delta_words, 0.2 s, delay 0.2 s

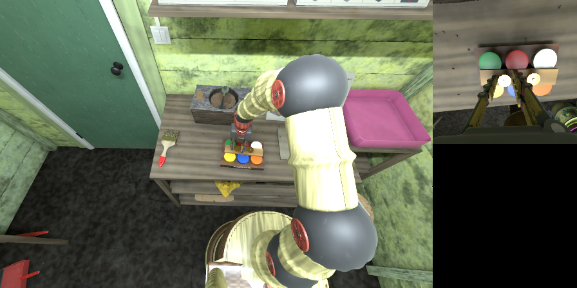R 110 837 466, 0 100 0, 99 0 -10, 38. Base. Head 2 60. Camera 1718, 0 86 50, 100 0 0

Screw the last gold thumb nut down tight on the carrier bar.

R right 0 tipaway 0 close 18 B500500500
